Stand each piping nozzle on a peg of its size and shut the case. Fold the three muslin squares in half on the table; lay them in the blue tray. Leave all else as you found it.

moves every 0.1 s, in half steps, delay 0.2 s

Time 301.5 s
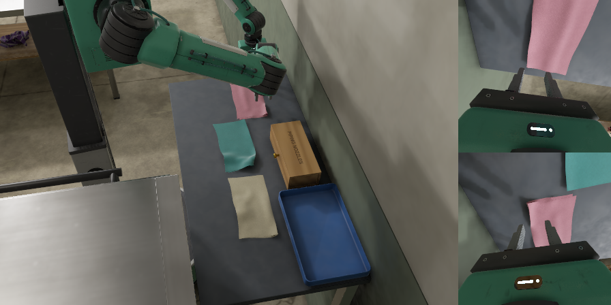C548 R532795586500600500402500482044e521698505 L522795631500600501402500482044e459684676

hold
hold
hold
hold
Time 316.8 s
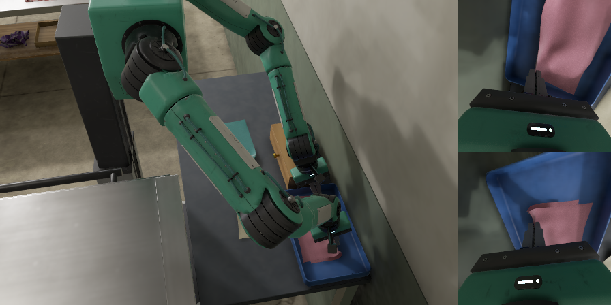C548 R581802431531595505407531483002e519685378 L571802474534593486408531477002e526706560

hold
hold
L498496501
hold
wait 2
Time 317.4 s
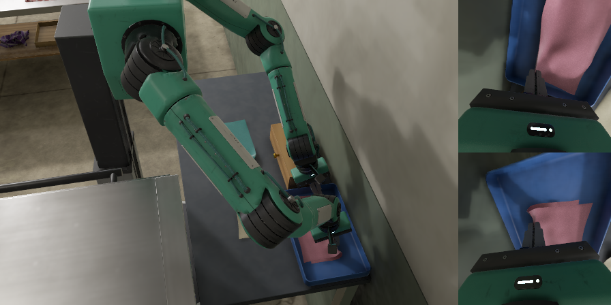C548 R580802431531595506407531483002e519685378 L571802474534593486408531477002e526706560

R501498502501500497500 L499498503499500498500
R503502503 L503502503
R505506503499500498500 L505506503501500497500
R506506504499500496500 L505506503501498496500
R507504502501500496500 L506504504
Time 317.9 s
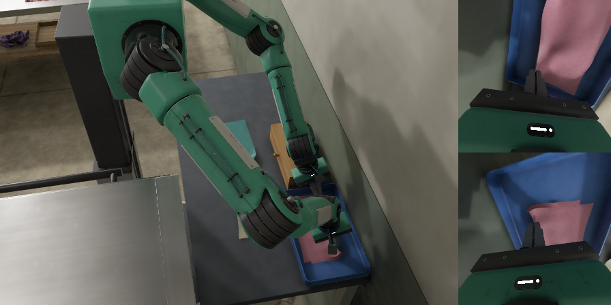C548 R581803431532595506407532483002e519685378 L572802474535593487408532477002e526706559

R507504502 L508504504501500496500
R505504503501500496500 L507504502
R506504504 L505504503501500496500
R507504502501500496500 L508502504
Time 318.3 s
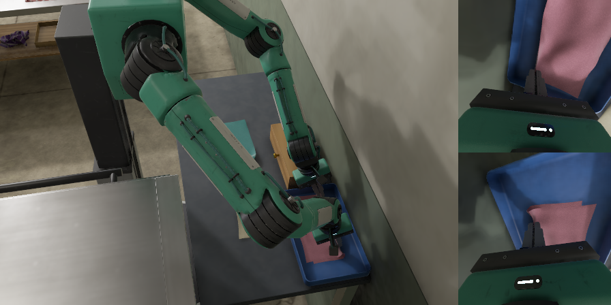C548 R583804431534594506408534483002e519687379 L574804474538592487409534476002e525707558

R507502502 L505502503
R503502503499500498500 L503502503499498498500
R501500504499500498500
L499498503499500498500
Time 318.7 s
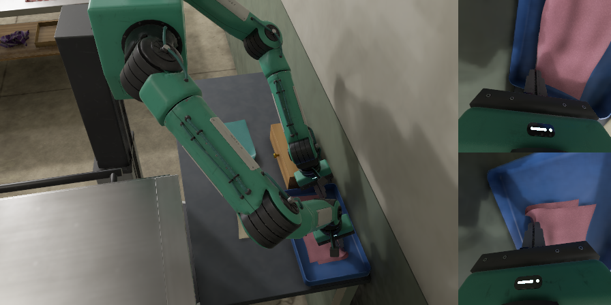C548 R585805431536593507409537483002e519688380 L576805475539591488410536476002e524707557

L499498503
hold
hold
hold
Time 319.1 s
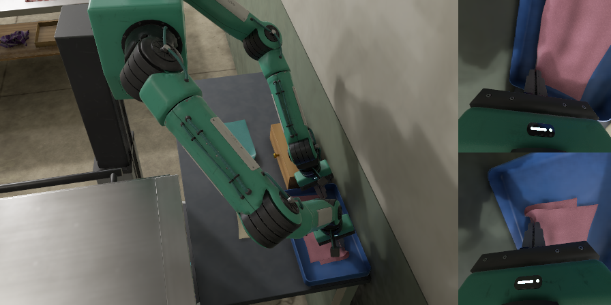C548 R585806431537593507409537483002e519689380 L576805475540591488410536475002e524708557

R496496501 L494496502
R492492501 L492492501e505492496
R487486500499500503500 L489486499501500502500
R483482499499500504500 L485482499500502506500
R480476498500500506500e506476492 L477478499498502507500
R474472498499500509500 L472472498498502507500
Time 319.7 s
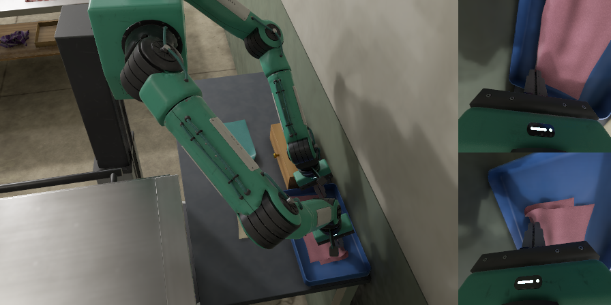C548 R583803431535593506408536483002e519687379 L574803474538592487409534476002e526706558

R472466497497500509500 L470468497499502509500
R467464496497500511500 L470466497499502511500
R467464496499500511500 L465466495497502511500
R467464496499500511500 L465466495497502511500
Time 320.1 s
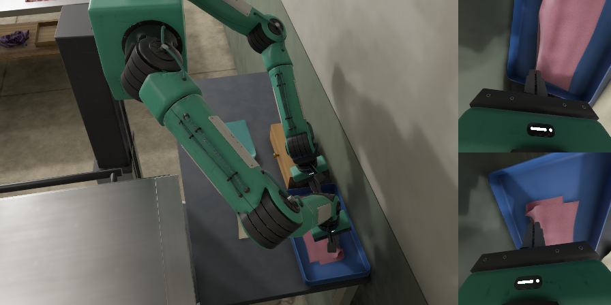C548 R577797430528596505406529483002e518681375 L568797473532594486407528477002e528703562

R467464496497500511500 L467464496499502511500
R467464496497500511500 L467464494499502511500
R465464496497500511500 L465466496497502511500e509484508
R465464496497500511500 L465466496497502511500
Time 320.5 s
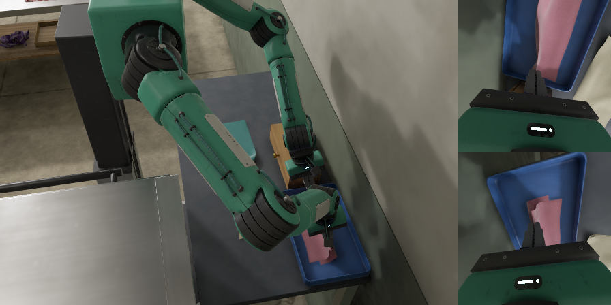C548 R570789429520598504404521482002e515675371 L561789472524596484404520478002e530700565

R465464496497500511500 L465466496497502511500
R465468495497500511500 L460468494497502511500
R462474493497500511500 L460474494497502511500
R458480494497500511500 L460482494497502511500
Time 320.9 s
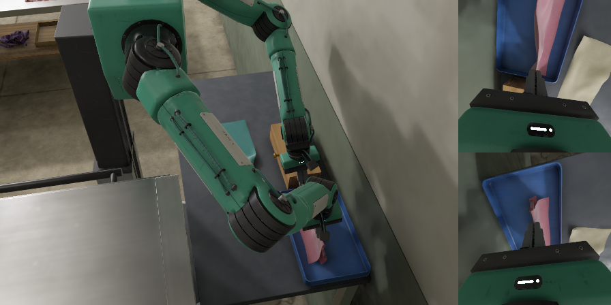C548 R563782427512599502402512482002e512670367 L554782471516597482403512480002e532698568

R463486495497500511500 L463488495499502511500
R467490496499500511500 L465492496499502509500
R472494497498500507500 L472494497498502507500
R477494499497500505500 L479496499498502507500
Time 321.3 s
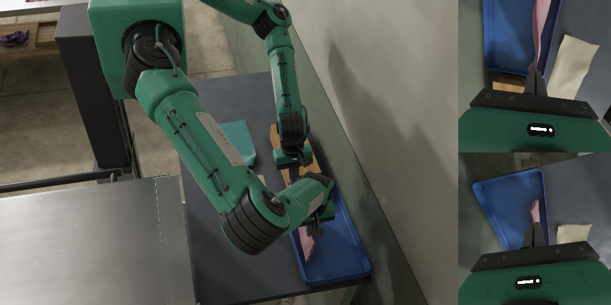C548 R555779426504600501402504482002e509668365 L546779469508598480402504481002e531698569

R485496500499500504500 L485496499
R490498501 L490496501
R494498500
L496498501
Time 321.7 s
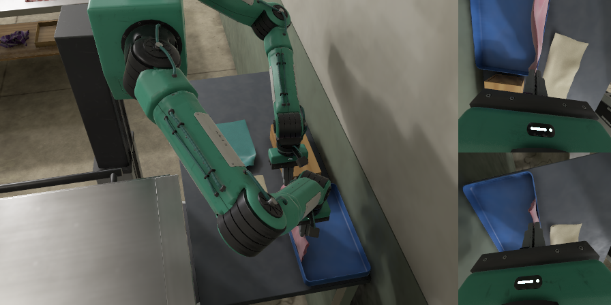C548 R552779425501600500402501482002e508668364 L543778468504598479402501482002e531699569

hold
hold
hold
hold
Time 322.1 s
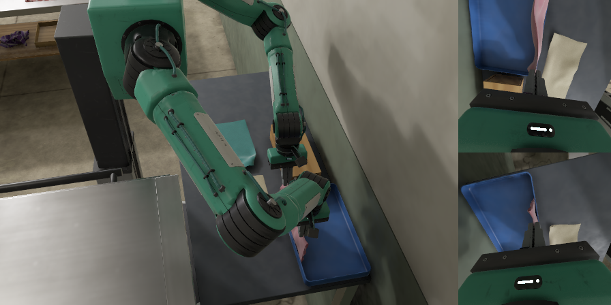C548 R552779425501600500402501482002e508668364 L542778468505598480402501482002e531699569

hold
R498500501 L498500501
R501502496 L500504500
R503506491 L501508497
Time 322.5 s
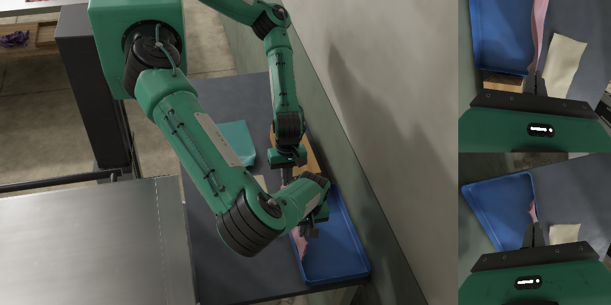C548 R552779425501600500402501482002e508668364 L543778468505598480402501482002e531699569

R506512487499500498500e506500504 L505510496501498497500e500498487
R515518493500500494500e511504507 L515516500502498493500
R523520501501500491500e514510510 L524520503501498491500
R529524505503500489500 L530524507501498489500
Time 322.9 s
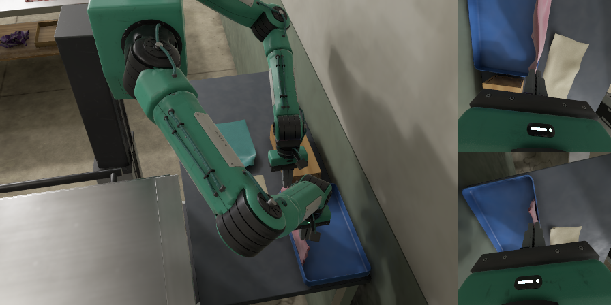C548 R553781423502600500402502482002e509668365 L544781467506598480402502481002e531699567

R534524508502500487500 L535524510501498489500
R534524508502500487500 L535526510503498489500
R534526508503500489500 L535526510502498487500
R534526508503500489500 L534524508502498487500
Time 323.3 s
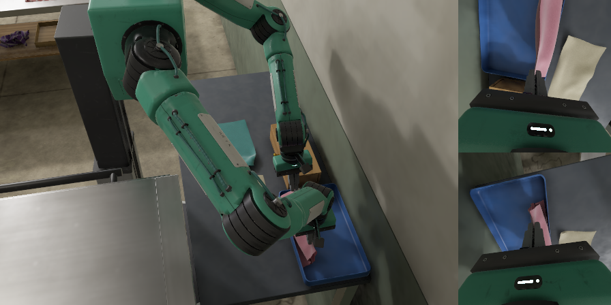C548 R562788424511599502402511482002e512672368 L552788469514597482403511480002e530701565

R535526510502500487500 L534524508503498489500
R534524508502500487500 L535524510501498489500
R532524509500500487500 L535524510500498487500e494504483
R533524510500500487500 L535524510502498487500
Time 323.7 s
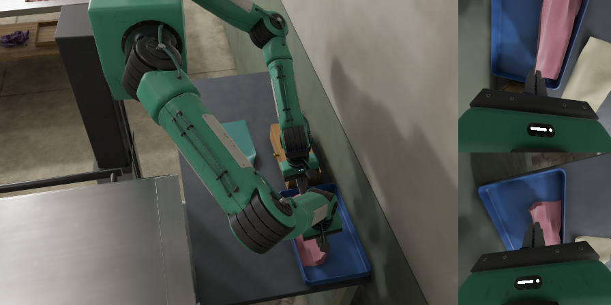C548 R569793425519598504404519482002e515677371 L559793470522596484404518478002e528703563

R535526510503500489500 L535524510502498487500
R533526506503500489500 L534524508502498487500
R530522507503500489500 L532522509503498489500
R528518508503500489500 L528520508501498491500
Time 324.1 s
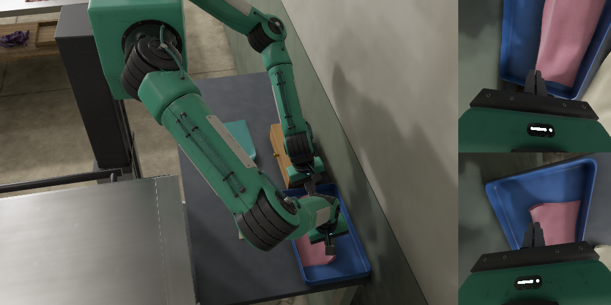C548 R577799427527596505405528483002e517682375 L568799472531594485407527477002e526705559

R523516507501500489500 L523516507501498491500
R518514505499500492500 L518512505501498491500
R514508506500500494500 L514508506500498494500
R508506504501500496500 L510504505501498496500
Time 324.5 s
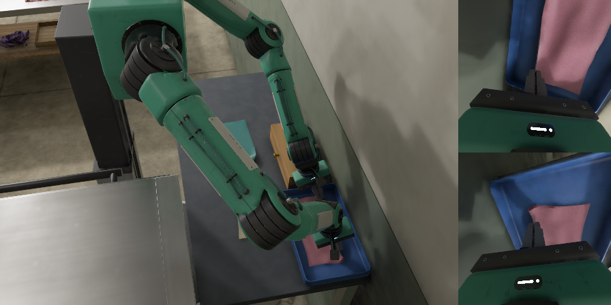C548 R584804428535594506408535483002e518687378 L574804473538592488409535476002e524707555

R505502503 L505500503
L501500502499500498500
hold
hold
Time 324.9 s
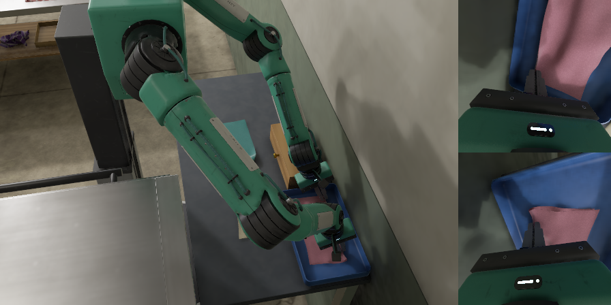C548 R586806428537593507409537483002e519688380 L576805473540591488410536475002e524707554

hold
hold
hold
R498496501
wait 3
R498498501499500498522 L498496501500500500522
Re508498506
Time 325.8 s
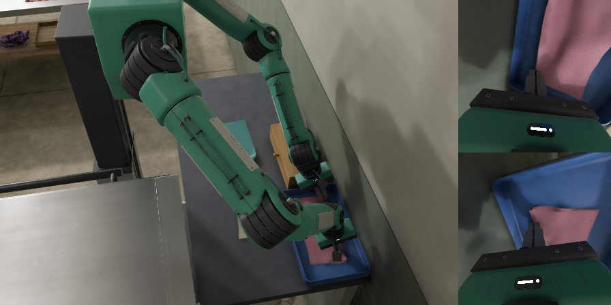C548 R586805428537593507409537483002e519688379 L576806473540591488410537475002e524707554

R496498501
L497498503
hold
hold
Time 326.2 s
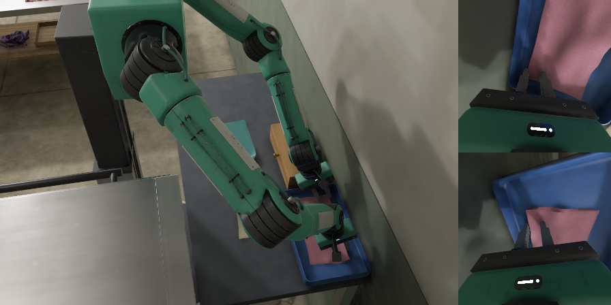C548 R586806428537593506409538483024e519687380 L576806473540591488410536475024e524707554

hold
R498494501 L498494501
R497490503500500500517 L498490501500500500516
R497482503 L496482501
R496474501501500502516 L494474502500500500519
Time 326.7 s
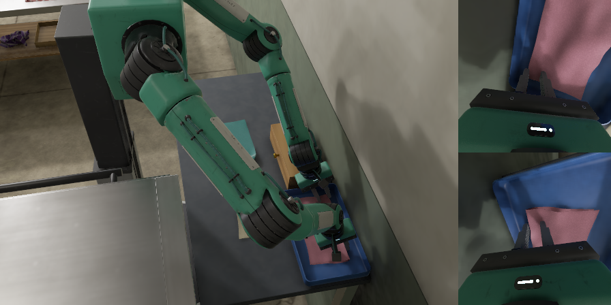C548 R586805428537593507409538483027e519687379 L576805473540591488410536475024e524707555

R494466500501500504500 L492466502499502503500e516480512
R490460501499500504500 L490462501499502504500
R481456500499500509500 L483458499499502509500
R473454496498500513500 L472456497498502513500
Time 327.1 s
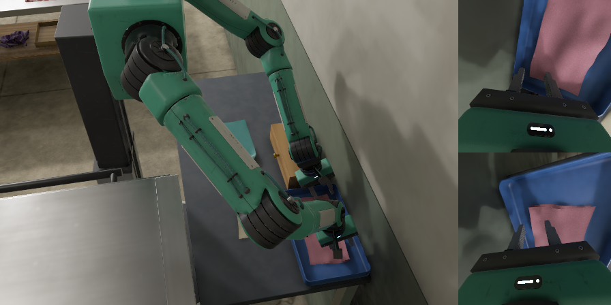C548 R585798428535593507408536483043e518682376 L575798473539591487409535476043e527703558

R465456496497500516500 L465456496497502516500
R461458496495500518500 L460458494495504518500
R461462496496500520500 L460462494496504520500
R465464495495500518500 L463466497497502518500
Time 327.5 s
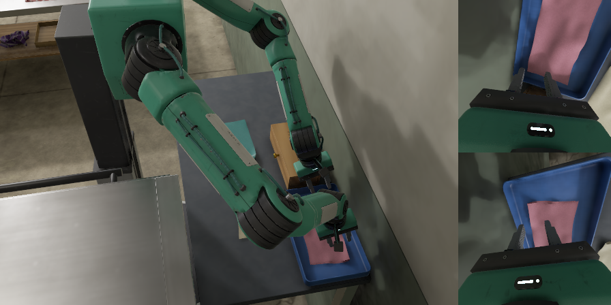C548 R579790427526596505405526483043e517675372 L570790472529594485406525477043e530699563

R470468497497500516500 L467470496499502515500e508486506
R472472497498500513500 L472474497498504513500e508486504
R478478497499500511500 L478478497497502511500
R481482500499500509500 L483482499499500509500
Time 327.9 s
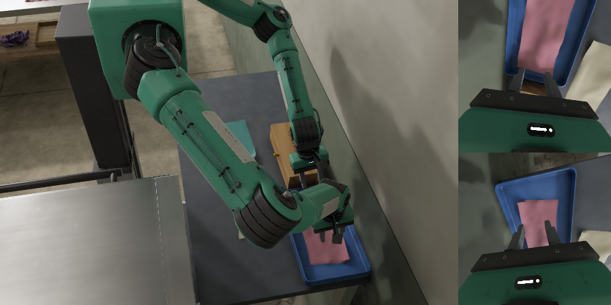C548 R572783425513599503403513482043e515670370 L562783471517597482403513479043e532696566

R487486500497500505500 L487488500499502504500
R492492501499500503500 L490492501499502503500
R494496502
hold
